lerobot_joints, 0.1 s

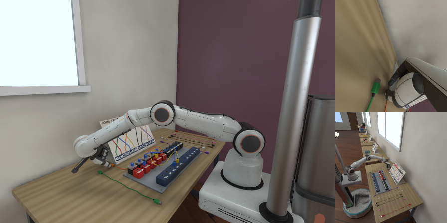R joints -25 68 53 141 -78 -101, 799 126 19, -16 -64 -75, 97 -26 1, 3, tips 22 49 175, 23 84 176, 9 62 96, -14 58 85, -30 57 77. Torso joints 520. Base. Camera 6 700 533, 52 -83 -19, -85 -53 2
{"j1.pos": -25.5, "j2.pos": 67.9, "j3.pos": 52.8, "j4.pos": 141.4, "j5.pos": -77.7, "j6.pos": -101.5, "grip.pos": 2, "thumb_x.pos": 21.8, "thumb_y.pos": 48.8, "thumb_z.pos": 174.8, "index_x.pos": 22.5, "index_y.pos": 83.6, "index_z.pos": 176.3, "middle_x.pos": 9.3, "middle_y.pos": 62.4, "middle_z.pos": 95.8, "ring_x.pos": -13.7, "ring_y.pos": 58.4, "ring_z.pos": 85.2, "little_x.pos": -30.3, "little_y.pos": 57.3, "little_z.pos": 77.3, "t1.pos": 520.3, "forward.pos": 0.0, "left.pos": 0.0, "turn_left.pos": 0.0}

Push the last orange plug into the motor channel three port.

{"j1.pos": -26.8, "j2.pos": 63.2, "j3.pos": 61.8, "j4.pos": 140.3, "j5.pos": -76.7, "j6.pos": -97.5, "grip.pos": 0, "thumb_x.pos": 21.8, "thumb_y.pos": 51.7, "thumb_z.pos": 174.3, "index_x.pos": 22.5, "index_y.pos": 80.1, "index_z.pos": 175.9, "middle_x.pos": 9.4, "middle_y.pos": 62.8, "middle_z.pos": 93.8, "ring_x.pos": -14.8, "ring_y.pos": 59.4, "ring_z.pos": 83.3, "little_x.pos": -30.5, "little_y.pos": 58.3, "little_z.pos": 75.4, "t1.pos": 520.3, "forward.pos": 0.0, "left.pos": 0.0, "turn_left.pos": 0.0}
